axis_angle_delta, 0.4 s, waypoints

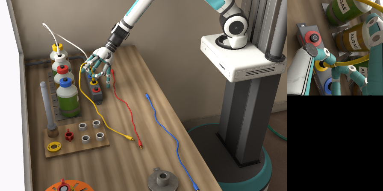R 729 -81 89, 67 32 -66, 42 -91 -2, 6, tips 0 -12 133, 90 -29 145, 4 7 129, -6 11 133, -99 -32 140. Base. Camera 910 1335 998, -24 -77 -59, -95 30 0

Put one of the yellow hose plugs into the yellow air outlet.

position: -0.3 -0.2 -2.2; rotation: -0.59 0.81 -0.06 0.5; gripper: 0.0; thumb: 0.0 1.8 -1.6; index: 0.0 0.0 0.0; middle: -0.7 -1.0 -0.9; ring: 0.8 -1.5 -1.4; little: 0.0 0.0 0.0
base: 0.0 0.0 0.0
